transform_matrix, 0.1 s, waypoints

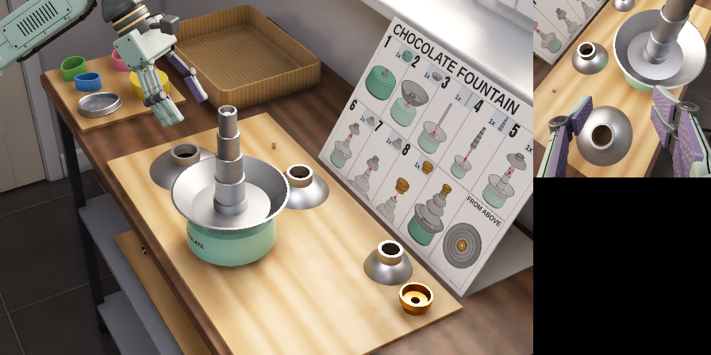R 733 -14 1050, 17 -57 -81, -96 -29 0, 71. Base. Camera 95 -932 1767, 52 58 -62, 74 -67 0
matrix: 0.239 -0.956 0.170 0.733 -0.770 -0.293 -0.566 -0.014 0.591 0.004 -0.807 1.050; gripper: 0.071
base: 0.000 0.000 0.000

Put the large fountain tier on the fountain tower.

matrix: 0.345 -0.913 0.216 0.745 -0.772 -0.407 -0.487 0.012 0.533 0.002 -0.846 1.006
